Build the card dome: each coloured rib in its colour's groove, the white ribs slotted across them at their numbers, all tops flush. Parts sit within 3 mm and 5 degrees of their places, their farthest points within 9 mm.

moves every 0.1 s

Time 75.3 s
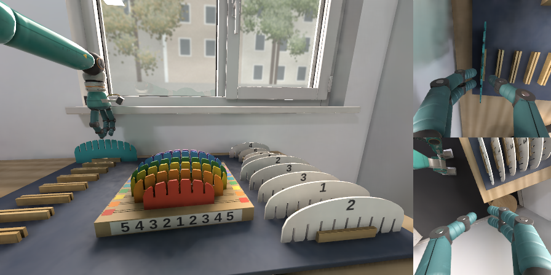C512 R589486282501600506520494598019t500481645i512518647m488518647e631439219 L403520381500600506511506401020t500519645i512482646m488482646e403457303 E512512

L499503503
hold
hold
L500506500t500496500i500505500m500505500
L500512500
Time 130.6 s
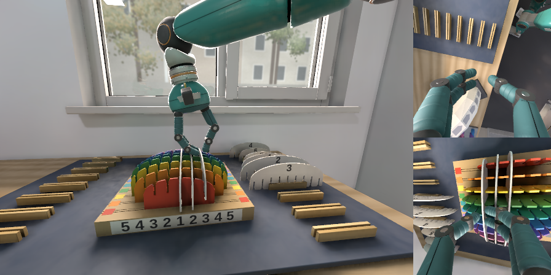C512 R495521332522598502403522486008t500488646i512513647m488512646e544458288 L389486283498600506525506403020t500519645i512482647m488482647e363451215 E512512

Ri500494499
R501500500
R500499500
R500498500
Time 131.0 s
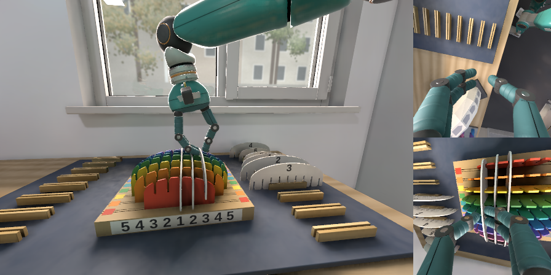C512 R495521332522598502403522486007t500488646i512511647m488512646e544458288 L389486283498600506525506403020t500519645i512482647m488482647e363452215 E512512

R500496500
R499495500
hold
Ri500501500
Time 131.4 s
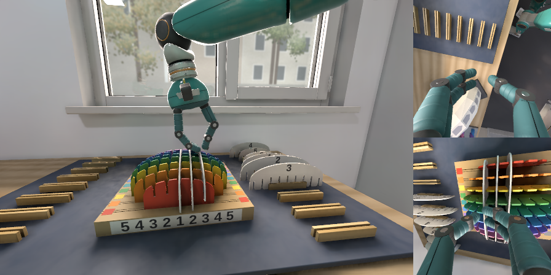C512 R495519332522598502403522486005t500488646i512508646m488511646e544457288 L389486283498600506525506403020t500519645i512482647m488482647e363451215 E512512

Ri500503501
hold
R501499498501500501500
R504497494504500503500i500502500
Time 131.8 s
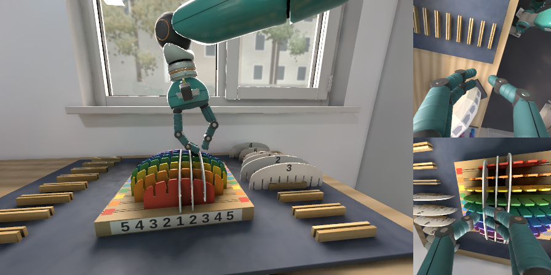C512 R495519331521598503403522486006t500488646i512510647m488511646e545457288 L389486283498600506525506403020t500519645i512482647m488482647e363452215 E512512

R506497490506500504500
R507499487506500504500i500501500
R506500489504500504500
R503500494
